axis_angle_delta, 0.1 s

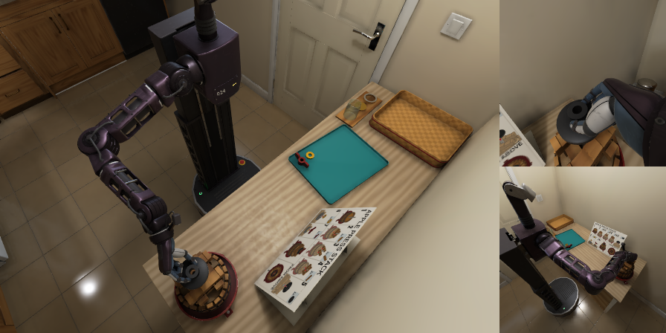R 535 -479 301, 63 36 -68, 50 -87 0, 18, tips 13 18 104, 13 60 105, 6 38 52, -9 36 47, -18 35 43. Base. Camera 758 -437 1066, -41 34 -85, 66 75 -2

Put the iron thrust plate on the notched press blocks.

position: 0.0 0.1 -0.6; gripper: 0.3; thumb: 0.3 2.1 -0.6; index: 0.3 -1.9 -0.6; middle: 0.0 0.0 0.0; ring: 0.0 -0.1 0.0; little: 0.0 0.0 0.0
